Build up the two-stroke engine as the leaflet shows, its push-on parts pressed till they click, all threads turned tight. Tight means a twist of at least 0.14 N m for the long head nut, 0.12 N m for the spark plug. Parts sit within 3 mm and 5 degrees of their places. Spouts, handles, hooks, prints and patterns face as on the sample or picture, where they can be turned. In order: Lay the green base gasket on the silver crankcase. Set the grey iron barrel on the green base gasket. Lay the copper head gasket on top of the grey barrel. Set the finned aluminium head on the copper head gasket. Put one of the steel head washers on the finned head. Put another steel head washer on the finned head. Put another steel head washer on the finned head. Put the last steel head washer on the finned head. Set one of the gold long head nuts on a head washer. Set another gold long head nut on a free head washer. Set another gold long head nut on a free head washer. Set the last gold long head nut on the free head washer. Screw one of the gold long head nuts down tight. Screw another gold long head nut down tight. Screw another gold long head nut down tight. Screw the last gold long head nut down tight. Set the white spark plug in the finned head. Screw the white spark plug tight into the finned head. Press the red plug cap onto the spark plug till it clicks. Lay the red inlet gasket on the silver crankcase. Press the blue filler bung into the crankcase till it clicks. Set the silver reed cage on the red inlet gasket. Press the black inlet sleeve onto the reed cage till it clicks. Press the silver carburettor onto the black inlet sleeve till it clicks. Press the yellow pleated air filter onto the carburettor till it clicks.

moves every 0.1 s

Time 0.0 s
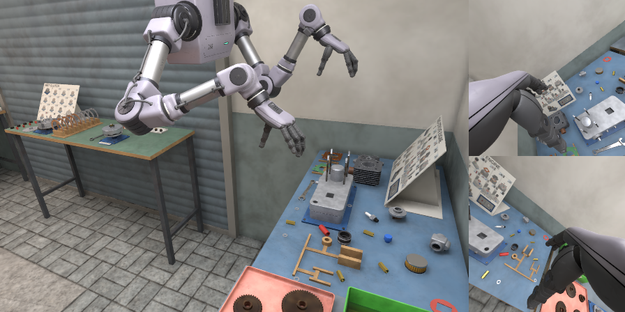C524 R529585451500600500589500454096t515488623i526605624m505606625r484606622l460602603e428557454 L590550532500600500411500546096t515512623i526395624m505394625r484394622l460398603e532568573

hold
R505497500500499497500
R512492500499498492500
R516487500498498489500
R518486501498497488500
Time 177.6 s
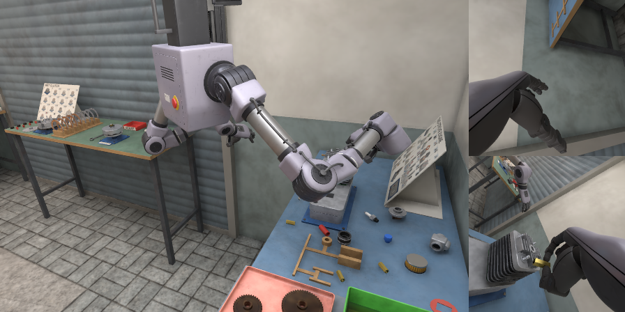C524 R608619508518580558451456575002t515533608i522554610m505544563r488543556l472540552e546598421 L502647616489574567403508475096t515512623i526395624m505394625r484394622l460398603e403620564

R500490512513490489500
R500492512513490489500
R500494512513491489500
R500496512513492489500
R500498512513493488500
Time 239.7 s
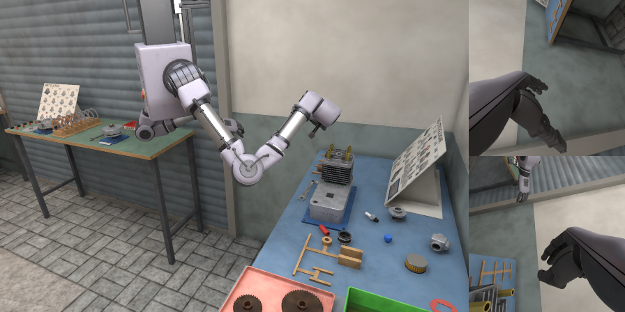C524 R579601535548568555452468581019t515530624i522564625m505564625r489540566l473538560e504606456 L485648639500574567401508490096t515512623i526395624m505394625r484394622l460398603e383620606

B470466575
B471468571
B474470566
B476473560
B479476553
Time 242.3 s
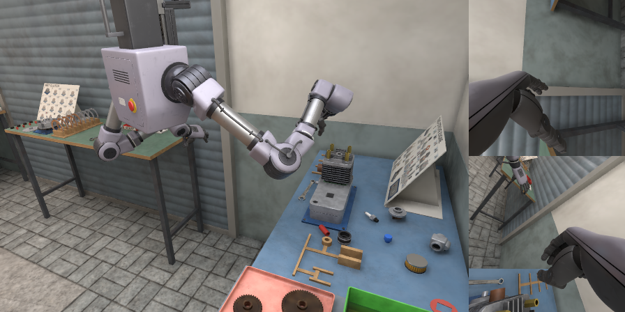C524 R577608534516595528453482586019t515530624i522564625m505564625r489540566l473538560e529597451 L441647623477574563410508457096t515512623i526395624m505394625r484394622l460398603e355620553

R515510475486508509500
R513511477487508508500
R511512480488507508500
R510512484490505506500
R508513488493504504500
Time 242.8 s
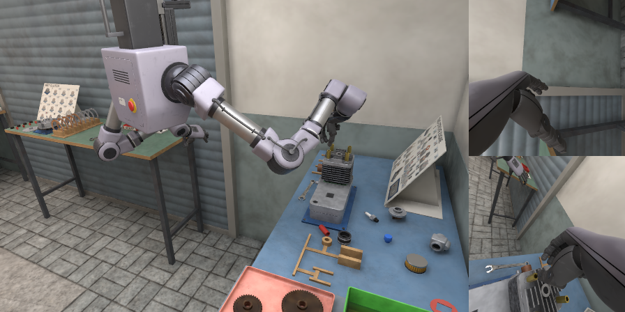C524 R584614521503600504466497594019t515530624i522564625m505564625r489540566l473538560e532596455 L442647623477574563410508457096t515512623i526395624m505394625r484394622l460398603e355620553

R505513492495503503500
R502509495
hold
hold
hold
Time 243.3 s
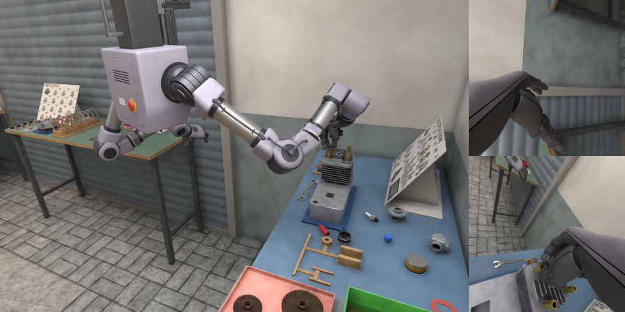C524 R585618519500600500469500595019t515530624i522564625m505564625r489540566l473538560e532596456 L442647623477574563410508457096t515512623i526395624m505394625r484394622l460398603e355620553

R500505501
R500510501
R500512500
R499510500500501500500
R492506499
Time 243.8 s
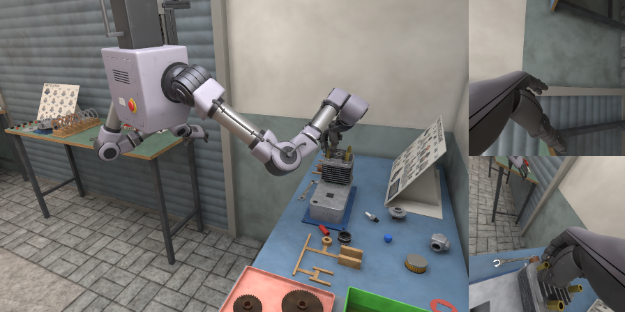C524 R585622519500600500470500595019t515530624i522564625m505564625r489540566l473538560e530598456 L442647623477574563410508457096t515512623i526395624m505394625r484394622l460398603e355620553

R486502496
R489500490
R500500488
R522500497
R538500510
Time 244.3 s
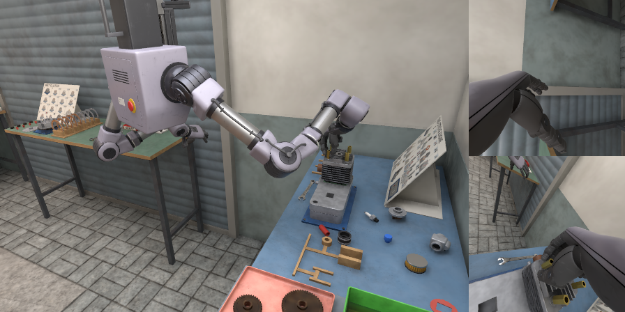C524 R584623516500600500469500595023t515530624i522564625m505571627r489540566l473538560e530597452 L441648622476574563410508457096t515512623i526395624m505394625r484394622l460398603e355620553

R527499521m500492498
R504498524
R475500510m500499500
R460502492m500501500
R474501478m500501500
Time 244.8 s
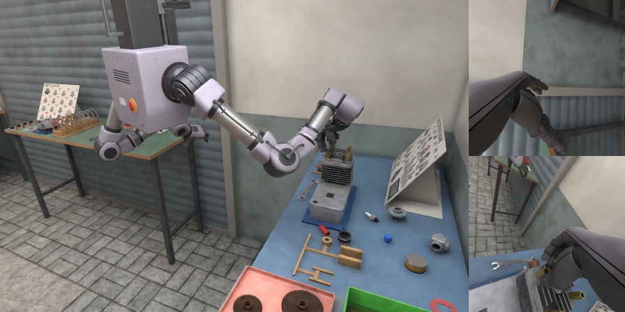C524 R581623520501600499470501595023t512526624i522564625m505564625r489540566l473538560e529600457 L442647623477574563410508457096t515512623i526395624m505394625r484394622l460398603e355620553

R495501476t507507500
R524500490t502503500
R540499508t500501500
R527499521m500493498
R503498523
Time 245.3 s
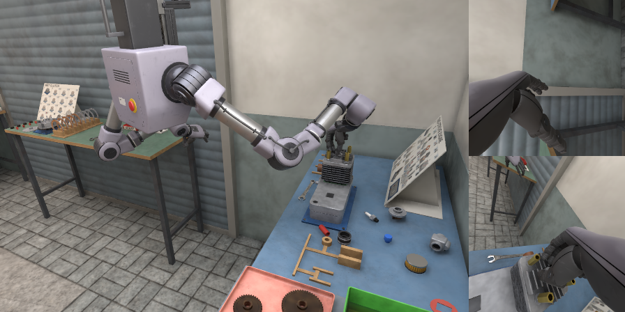C524 R591622522500600500470500595019t515530624i522564625m505564625r489540566l473538560e533597463 L442647623477574563410509457096t515512623i526395624m505394625r484394622l460398603e355620552

R475500509
R460501492
R474501478
R494502476t507506499
R524500491t503502500
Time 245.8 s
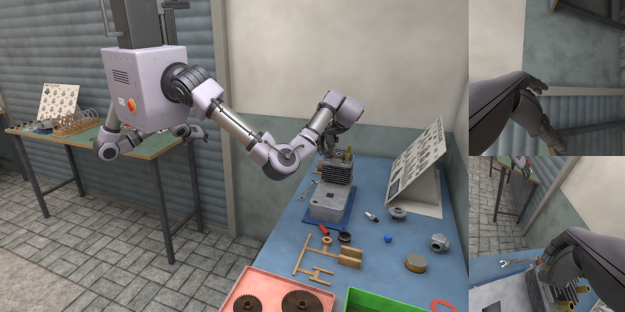C524 R582623515500600500470500595021t514530624i522564625m505567626r489540566l473538560e528597450 L441648622476574563410508457096t515512623i526395624m505394625r484394622l460398603e355620553

R540498508t501501500
R528498521m500493498
R504499523
R475501510
R460501492
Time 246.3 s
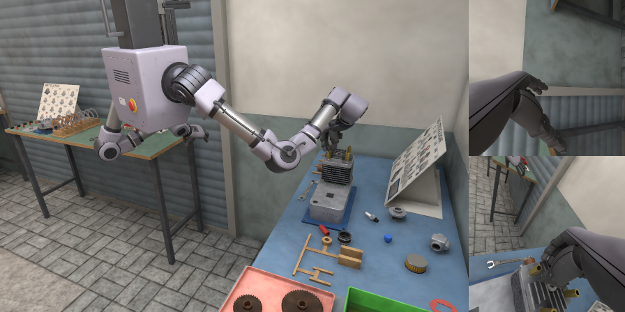C524 R585622523501600500470500595021t509528624i522564625m505564625r489540566l473538560e531599463 L442647623476574563410508457096t515512623i526395624m505394625r484394622l460398603e355620552

R474501478
R494502476t509506500
R524500491
R540498508t500501500
R528498521t499500500
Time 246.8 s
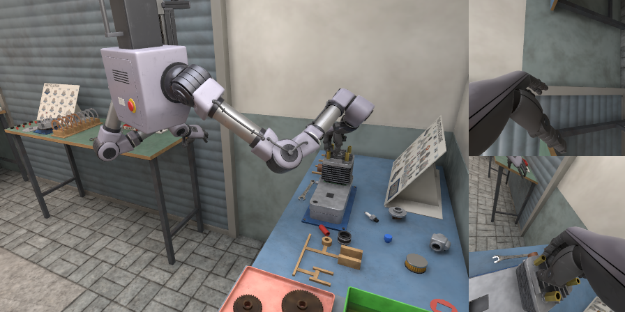C524 R591623519500600500470500595020t515530624i522566626m505564625r489540566l473538560e532597458 L441647623476574563410508457096t515512623i526395624m505394625r484394622l460398603e355620552

R503499523
R474501510
R460501492
R475500478
R495501476t507507499
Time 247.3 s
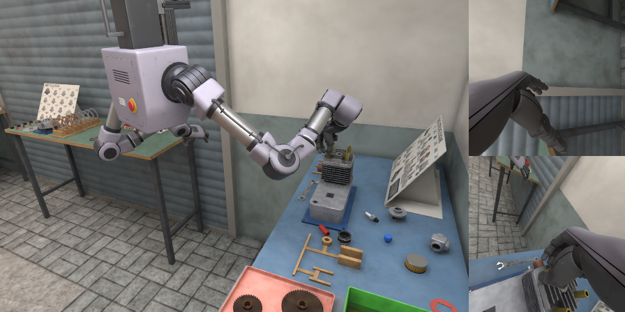C524 R581623517501600499470501595020t514529625i522564625m505564625r489540566l473538560e528599452 L441648622476574563410508457096t515512623i526395624m505394625r484394622l460398603e355620553

R524500490t503502499
R540499508t501500500
R528499521
R503499523
R475501509
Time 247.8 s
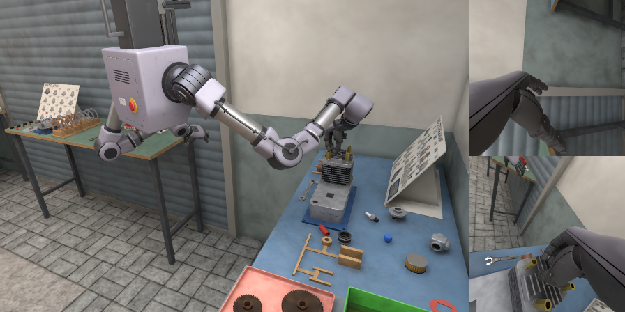C524 R589622523500600500470500595020t515529624i522564625m505564625r489540566l473538560e533598465 L442647623477574563410508457096t515512623i526395624m505394625r484394622l460398603e355620552

R462501494
R482500487
R506501490t507507499
R513500496
R507499499t501501500
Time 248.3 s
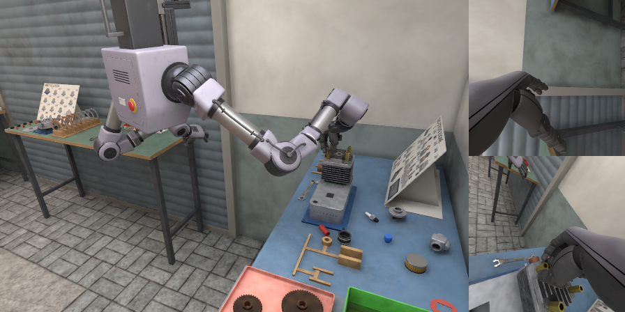C524 R586622519500600500470500595019t515530624i522564625m505564625r489540566l473538560e530598456 L442647623477574563410508457096t515512623i526395624m505394625r484394622l460398603e355620553

hold
hold
hold
hold
R492500498
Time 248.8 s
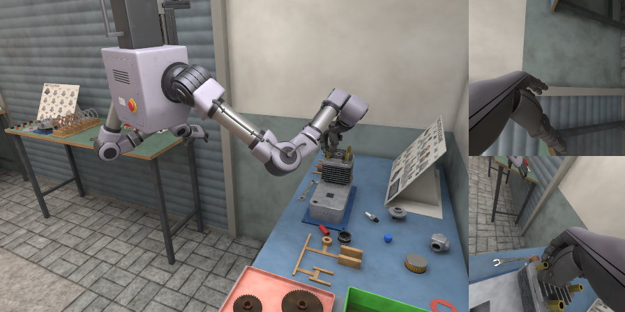C524 R585623519500600500470500595019t515530624i522564625m505564625r489540566l473538560e530598457 L442647623477574563410508457096t515512623i526395624m505394625r484394622l460398603e355620553

R485500495500499500500
R489500490
R500500488
R522500498
R538500510
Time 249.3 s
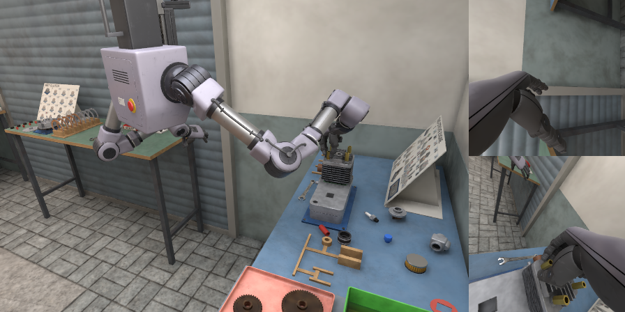C524 R586623516500600500469500595023t515530624i522566626m505569626r489540566l473538560e530597452 L441648623476574563410508457096t515512623i526395624m505394625r484394622l460398603e355620553

R528499521m500492498
R504498523
R475500510
R460501492m500501500
R474501478
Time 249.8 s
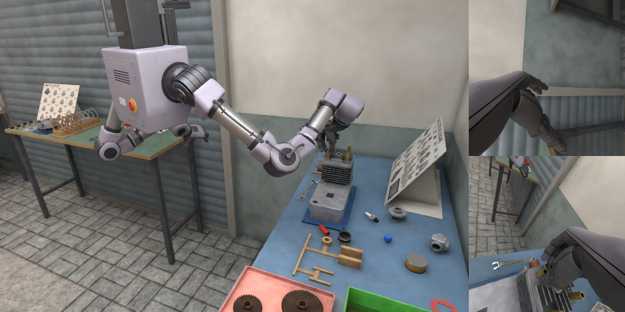C524 R582622520501600500469501595023t512526625i522564625m505564625r489540566l473538560e529600457 L442647623477574563410508457096t515512623i526395624m505394625r484394622l460398603e355620553

R496501476t506506499
R525500491
R540499509
R528499521m500492498
R505498524
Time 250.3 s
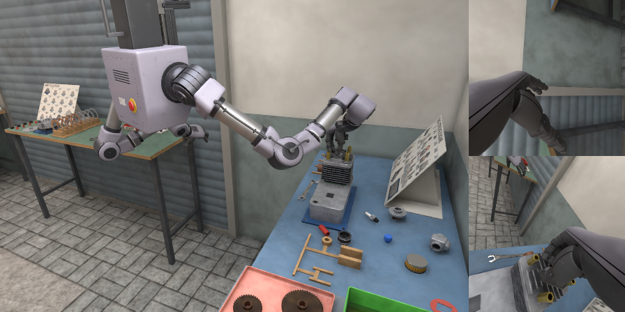C524 R592622522500600500469500595019t515530624i522564625m505564625r489540566l473538560e533597463 L442647623477574563410509457096t515512623i526395624m505394625r484394622l460398603e355620552

R475500509m500499500
R460501493
R481501487
R505501491
R513500497t502503500
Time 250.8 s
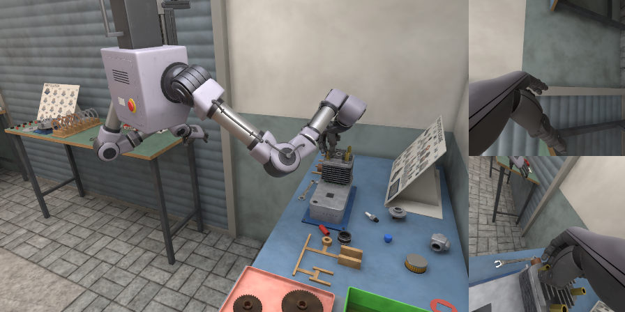C524 R584623519500600500469500595020t514529624i522564625m505564625r489540566l473538560e530599456 L441648622476574563410508457096t515512623i526395624m505394625r484394622l460398603e355620552

R507499499t501501500
hold
hold
hold
hold
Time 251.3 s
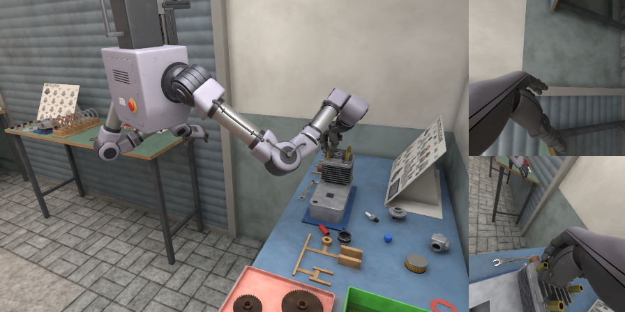C524 R586623519500600500469500595019t515530624i522564625m505564625r489540566l473538560e530598457 L442647623477574563410508457096t515512623i526395624m505394625r484394622l460398603e355620553

R500502500
R500504500
R500503500
hold
hold
Rt500502500i500497500m500497500
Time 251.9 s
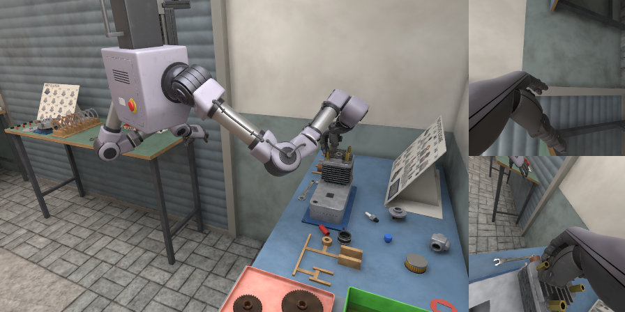C524 R586624519500600500469500595019t515530624i522564625m505564625r489540566l473538560e530599457 L442647623477574563410508457096t515512623i526395624m505394625r484394622l460398603e355620553

Rt500504500i500495500m500495500
hold
Rt500503500i500495500m500495500
Rt500503500i500495500m500495500
Rt500503500i500500499m500495500
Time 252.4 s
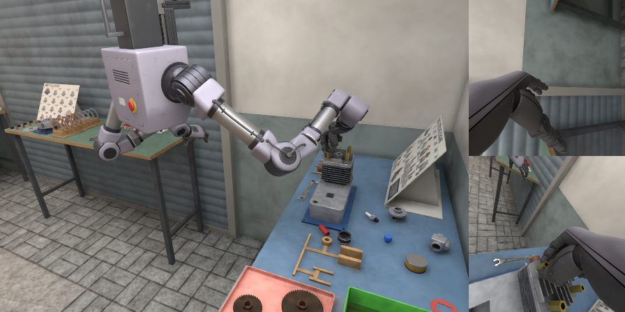C524 R585624519500600500469500595009t515534624i521559626m505556625r489540566l473538560e530599457 L441647623477574563410508457096t515512623i526395624m505394625r484394622l460398603e355620553

Rt500499500i500501499m500495500
Rt500501500i500499500m500497500
Rt502519493i499488496m500492495r500500498l500500499
Rt504531486i498481493m500486491r500500497l500500497
Rt503527488i499484494m500488493r500500497
Rt504531485i499482493m500487492r500500497
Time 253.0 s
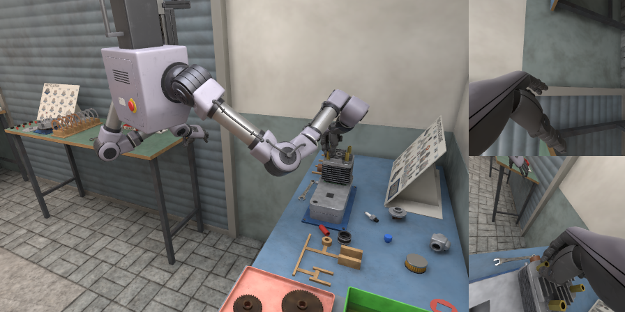C524 R586624519500600500469500595004t515537624i521558625m505553625r489540564l473538557e530599457 L442647623477574563410508457096t515512623i526395624m505394625r484394622l460398603e355620553

Rt505535482i498479491m500484491r500500497l500500498
Rt505536481m500484490r500500497l500500498
R500500500499501500500t505536480i498478490m500483490r500500497l500500498
Rt506537479m500483489r500501497l500500498
Rt506538479i498477489m500482489l500501498
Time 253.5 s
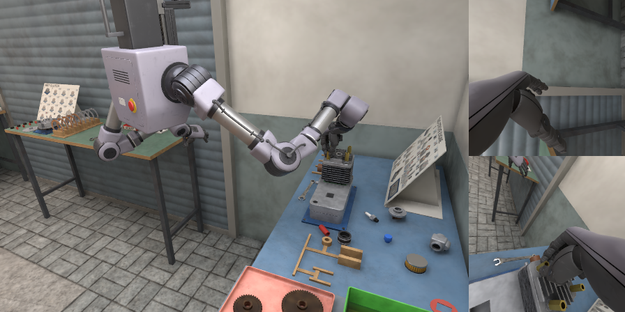C524 R586624519500600500470501595003t515537624i521558625m505553625r489541559l473538555e530599457 L441647623477574563410508457096t515512623i526395624m505394625r484394622l460398603e355620553

R500500500500503500500t507540476i498475488m500481488r500501498l500501498
R500500500500508500500t508544471i498473486m500479486r500501498l500501498
R500500500500511500500t508546469i498472485m500478485l500501498
R500500500500513500500r500501499
R500500500499513500500r500501499l500501499
